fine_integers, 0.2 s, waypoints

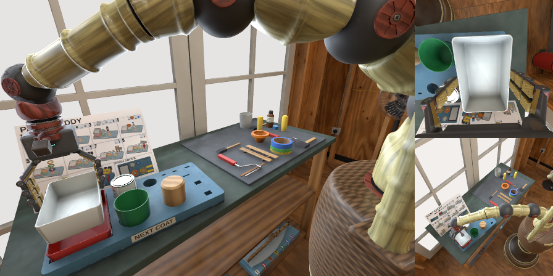R 325 758 974, 0 0 -100, -27 96 0, 121. Base. Camera -153 516 1278, 89 -24 -38, -27 -96 -4
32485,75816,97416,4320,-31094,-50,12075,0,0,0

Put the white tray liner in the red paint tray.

32511,75762,97139,4290,-31092,-98,11866,0,1,0
